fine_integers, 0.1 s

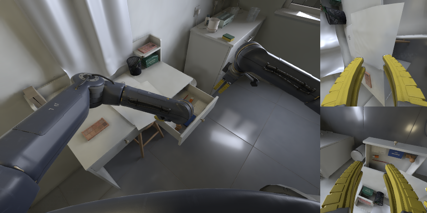R 600 -385 330, 37 -4 -93, -63 73 -28, 57. L 547 -22 223, 58 42 -70, -52 -47 -71, 50. Camera 94 -7 844, 61 -6 -79, -10 -99 0
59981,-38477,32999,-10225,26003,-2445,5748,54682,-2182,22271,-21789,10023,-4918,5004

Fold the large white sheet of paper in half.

61463,-39721,32099,-12336,24260,-2878,4759,52549,-5371,19671,-20082,10824,-5490,4813
